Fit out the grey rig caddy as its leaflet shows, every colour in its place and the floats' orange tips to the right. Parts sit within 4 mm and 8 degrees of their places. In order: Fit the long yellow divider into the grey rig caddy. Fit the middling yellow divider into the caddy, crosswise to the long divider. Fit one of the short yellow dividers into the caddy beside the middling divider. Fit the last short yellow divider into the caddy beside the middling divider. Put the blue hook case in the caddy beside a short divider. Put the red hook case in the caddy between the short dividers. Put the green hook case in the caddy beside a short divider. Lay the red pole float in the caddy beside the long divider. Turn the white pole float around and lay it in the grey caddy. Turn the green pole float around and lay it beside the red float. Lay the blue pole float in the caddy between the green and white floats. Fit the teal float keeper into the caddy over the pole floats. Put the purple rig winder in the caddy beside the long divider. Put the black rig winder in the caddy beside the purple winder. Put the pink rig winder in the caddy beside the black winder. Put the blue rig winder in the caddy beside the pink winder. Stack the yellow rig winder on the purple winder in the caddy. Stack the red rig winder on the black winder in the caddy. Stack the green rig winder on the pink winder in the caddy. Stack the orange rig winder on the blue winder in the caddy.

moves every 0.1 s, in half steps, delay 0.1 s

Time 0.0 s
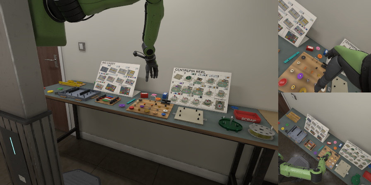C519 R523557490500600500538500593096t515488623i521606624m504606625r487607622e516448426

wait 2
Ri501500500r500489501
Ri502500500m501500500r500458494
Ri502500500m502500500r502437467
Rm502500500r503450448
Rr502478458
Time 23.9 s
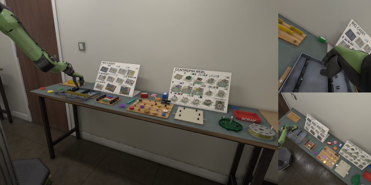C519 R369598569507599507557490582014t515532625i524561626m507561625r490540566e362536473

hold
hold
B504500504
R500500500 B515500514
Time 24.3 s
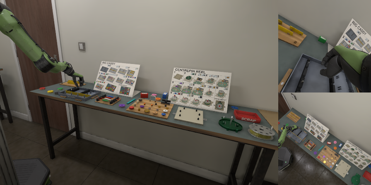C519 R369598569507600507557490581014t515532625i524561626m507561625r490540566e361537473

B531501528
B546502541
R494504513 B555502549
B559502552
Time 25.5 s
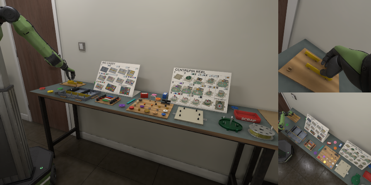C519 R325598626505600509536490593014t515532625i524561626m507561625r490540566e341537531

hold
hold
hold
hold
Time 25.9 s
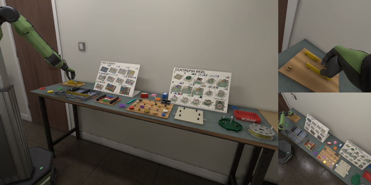C519 R325598627505600509535490593014t515532625i524561626m507561625r490540566e341537531

hold
hold
R502516501499500502500
R506532500498500501500
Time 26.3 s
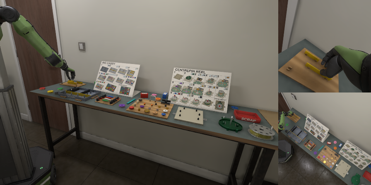C519 R325598626505600509535490593014t515532625i524561626m507561625r490540566e341537531

R506536500498500501500
R502530501498500501500
R499524502
R499520502499500502500
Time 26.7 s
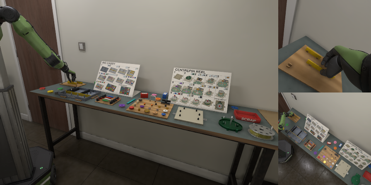C519 R326605626504600507535492593014t515532625i524561626m507561625r490540566e338538532

R500512500
hold
hold
Rt500505500i500495500m500496500
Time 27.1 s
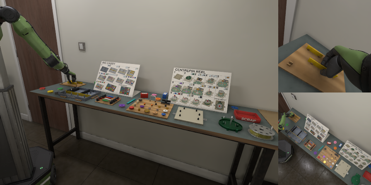C519 R326608626503600507535493593014t515532625i524561626m507561625r490540566e337539532

Rt500506500i500494500m500495500
Ri500494500m500495500
Rt500505500i500494500m500495500
Rt500505500i500494500m500495500
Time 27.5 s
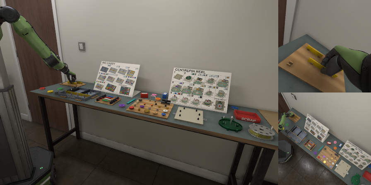C519 R326607626503600507535493593003t515537625i524555626m507556625r490540566e337539532

Rt500505500m500495500
Rt500504498i499497498m499499499
Rt501509496i498495497m499498497r500500498
R500498500t501512495i498495497m499497497r500500497
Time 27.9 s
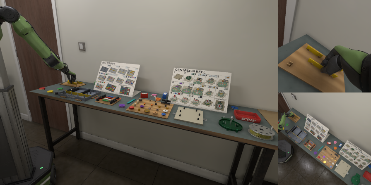C519 R326607626503600507535493593000t515538625i524552626m506553626r490540566e337539532

R500486500i499497498
R502472499501502498500i499497498m500498500r500500497
R516456501500508494500t502511496i500497498r500500497
R532448503498516491500
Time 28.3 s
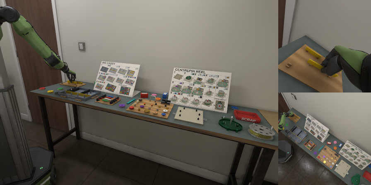C519 R326604626504600507537492593000t514538624i523551626m506553625r490541562e339538532

R545456503498526493500i500499498m500496498r500501497
R548470499497534497500
R547482495496538499500
R544486492496538499500i499495498r500501498
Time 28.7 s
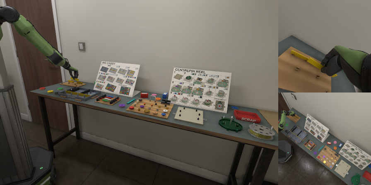C519 R335596626508600504553492584000t515539624i524553625m506554625r490541559e343534534

R543492489498540499500
R543492489498540499500
R541494489498538499500r500501499
R539494488498538499500
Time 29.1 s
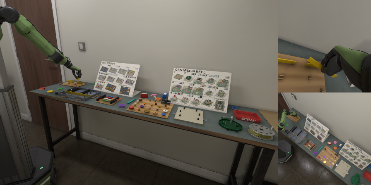C519 R344594624509600500575493566000t515539624i525553625m506554625r490542557e344533537

R538496484501538498500
R536496483501540498500
R534498483501538498500
R532498482501538498500
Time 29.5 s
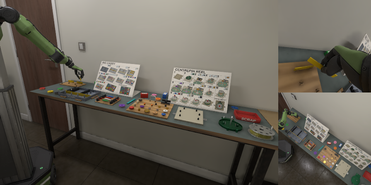C519 R352594621509600498590493543000t515539624i525553625m506554625r490543556e344532540

R531500480501538496500
R529500479501538496500
R528502477501538496500
R526504476501540496500
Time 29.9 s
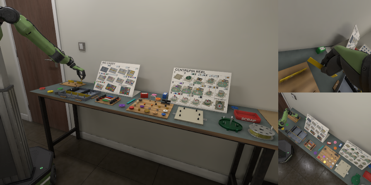C519 R358594617510599496598490518000t515539624i525553625m506554625r490543556e342532543

R522508475501540496500
R518512474501538496500
R509522476501530498500
R504528480500524500500
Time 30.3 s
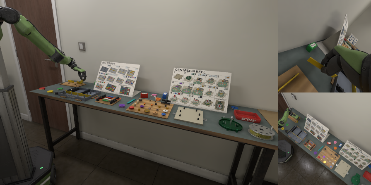C519 R362596612512599494599488491000t515539624i525553625m506554625r490543556e340532545

R499522487
hold
R501500498498500499500
hold
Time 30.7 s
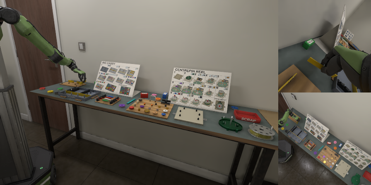C519 R362600610511599493598488483000t515539624i525553625m506554625r490543556e338534547

R500500500500500500500
B499500499
B491500494
B476500484
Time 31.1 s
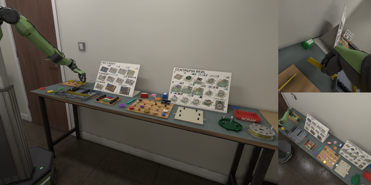C519 R362600610511599492598488483000t515539624i525553625m506554625r490543556e338534547

B460501471
B448502460
R505496489 B444503457
B447502462
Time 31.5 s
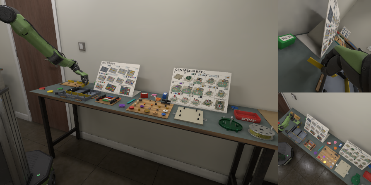C519 R378600586510599491596488475000t515539624i525553625m506554625r490543556e347534529

B457502469
B472501480
R496500507t501509497i498494498
hold
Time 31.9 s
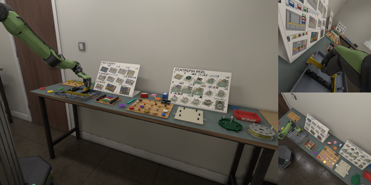C519 R392600561509599491594488468000t515539624i525553625m506554625r490543556e357534504

hold
hold
hold
hold
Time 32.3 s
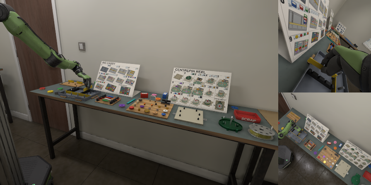C519 R391600563509599491594488468000t515539624i524552626m506554625r490543556e357534504

hold
hold
hold
hold
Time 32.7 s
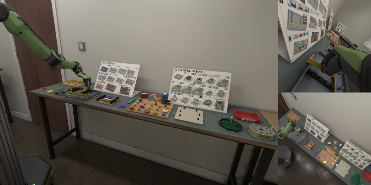C519 R391600563509599491594488468000t515539624i524552626m506554625r490543556e357534504

R503500490498502499500
R504502485494506498500
R506504485494506498500
R505502489494504498500
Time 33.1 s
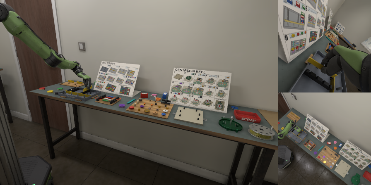C519 R392600561510599488593487466000t515539624i524552626m506554625r490543556e357534504

R506502487496504499500
R506500487496504499500
R503500488496504499500
R505500491496504499500
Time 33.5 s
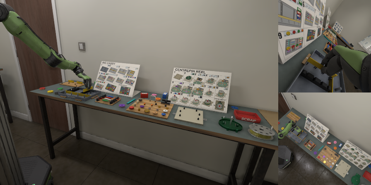C519 R393600558510598485592485464000t515539624i524552626m506554625r490543556e357534504

R505502491496504499500
R505504491496504499500
R502506494498502501500
R501508498
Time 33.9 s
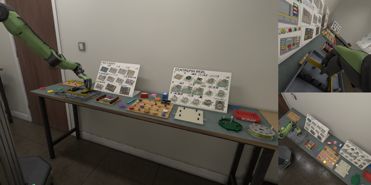C519 R394601556510598482591484462000t515539624i524552626m506554625r490543556e357533504

R499508502
R499508502
R501508502502500501500
R501508502
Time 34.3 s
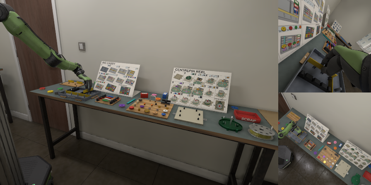C519 R394603556509598482591485462000t515539624i524552626m506554625r490543556e356534505

R501508502501500502500
R499508502
R499510502
R500512500
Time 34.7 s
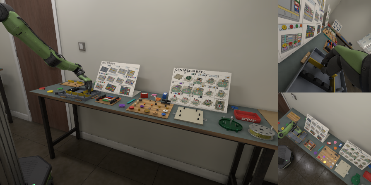C519 R394604557508598483591486462000t515539624i524552626m506554625r490543556e356534506

hold
hold
R499500502500500500500
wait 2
R500506500
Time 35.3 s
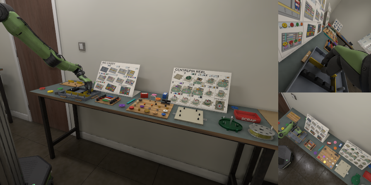C519 R394606557507598484591487462000t515539624i524552626m506554625r490543556e355534506

R501514498502500501500
R501516498
R501512498499500502500
R501506498
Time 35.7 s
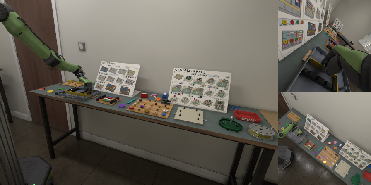C519 R394608556507599485591488461000t515539624i524552626m506554625r490543556e355534506

hold
Rt502509497i498493497
hold
Rt502507498i498495498m500497498
Rt500503500i500499500m500499500
Rt500499500i500501500m500501500
Rt500498500i500502500m500502500
Rt500497500i500503500m500504500
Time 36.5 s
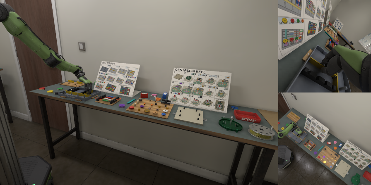C519 R394609556506599484592488462000t515538625i524553626m507554625r490543556e354534506

Rt500496500i500505500m500505500
Rt500496500i500507500m500505500r500498504
R498500499t500498500i500505500r500499505
Rr500499505
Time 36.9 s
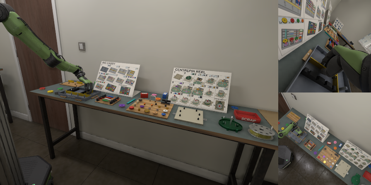C519 R394609556506599484592488462009t515534624i524558625m507559625r490543557e354535506

Rr500499505
R500498500r500499504
R500484500499500498500r500499504
R499468504499498496500
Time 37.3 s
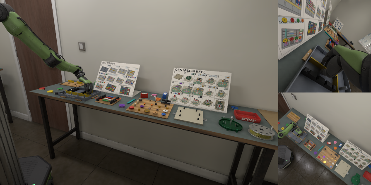C519 R394609556506599484592488462012t515533624i524561626m507561625r490541564e354535506

R495458517499488498500
R489460532499478504500t500498500i500501500m500501500
R477470543498470508500
R468486547499466512500t500499500
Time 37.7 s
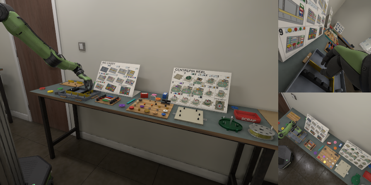C519 R393602559508598484594487469013t515533624i524561626m507561625r490540566e357533505

R461498547498466514500
R460502547498466514500
R457502548500464515500
R455504547501464513500
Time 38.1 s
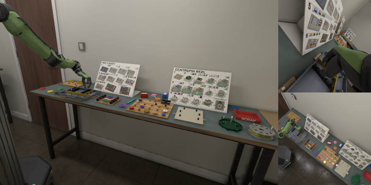C519 R386600569503599484600496492014t515532624i524562626m507562625r490540566e355534506

R453504547501464513500
R453504547501464511500
R453504547501464511500
R453502547504464509500
